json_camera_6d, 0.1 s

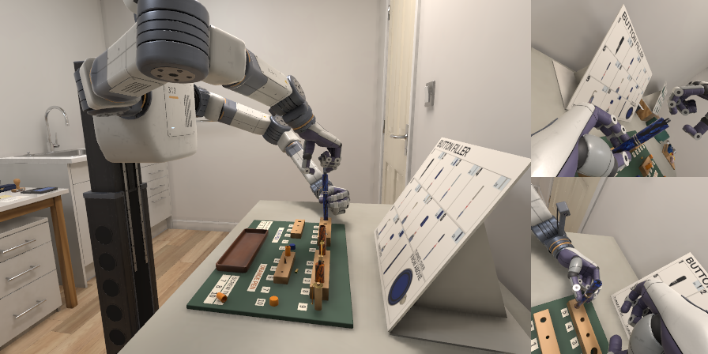R 142 -5 780, 3 98 18, 92 -10 37, 20, tips 16 22 106, 17 71 107, 6 44 74, -10 40 66, -21 39 59. L 174 69 873, -59 17 -79, -81 -9 58, 9, tips 15 -36 124, 24 -59 126, 6 -60 125, -10 -43 56, -22 -41 51. Base. Camera 1121, -3 -98 -18
{"right": {"position": [0.142, -0.005, 0.780], "rotation": [-0.382, -0.159, 0.910, 0.924, -0.095, 0.371], "gripper": 0.020, "thumb": [0.016, 0.022, 0.106], "index": [0.017, 0.071, 0.107], "middle": [0.006, 0.044, 0.074], "ring": [-0.010, 0.040, 0.066], "little": [-0.021, 0.039, 0.059]}, "left": {"position": [0.174, 0.069, 0.873], "rotation": [-0.028, -0.982, -0.186, -0.808, -0.087, 0.582], "gripper": 0.009, "thumb": [0.015, -0.036, 0.124], "index": [0.024, -0.059, 0.126], "middle": [0.006, -0.060, 0.125], "ring": [-0.010, -0.043, 0.056], "little": [-0.022, -0.041, 0.051]}, "base": [0.000, 0.000, 0.000]}

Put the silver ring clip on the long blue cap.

{"right": {"position": [0.138, 0.023, 0.768], "rotation": [-0.651, -0.122, 0.749, 0.758, -0.140, 0.637], "gripper": 0.018, "thumb": [0.017, 0.023, 0.106], "index": [0.017, 0.069, 0.107], "middle": [0.006, 0.044, 0.073], "ring": [-0.010, 0.040, 0.065], "little": [-0.021, 0.039, 0.059]}, "left": {"position": [0.174, 0.069, 0.873], "rotation": [-0.027, -0.982, -0.185, -0.808, -0.087, 0.582], "gripper": 0.000, "thumb": [0.018, -0.057, 0.117], "index": [0.021, -0.046, 0.120], "middle": [0.006, -0.050, 0.120], "ring": [-0.011, -0.042, 0.056], "little": [-0.021, -0.041, 0.052]}, "base": [0.000, 0.000, 0.000]}
